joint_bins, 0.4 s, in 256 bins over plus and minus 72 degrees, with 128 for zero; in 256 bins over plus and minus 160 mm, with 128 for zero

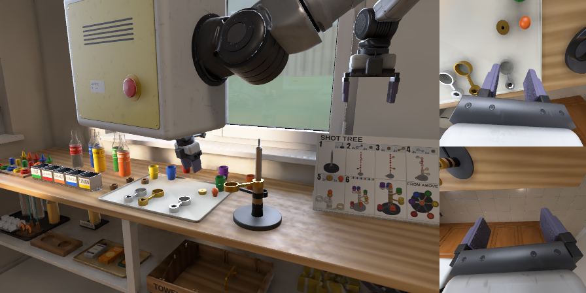R joints -21 125 15 124 114 -65 20, 398 -364 1238, 0 0 -100, 34 -94 0, 94. L joints 74 53 -115 126 43 -63 79, 386 225 951, 25 -4 -97, -16 -99 0, 47. Torso joints 561. Base. Camera -432 -508 1294, 78 58 -23, 59 -81 0

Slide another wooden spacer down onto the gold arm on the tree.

128 128 128 128 128 128 128 255 125 149 128 116 130 143 125 127 127 128 128 128
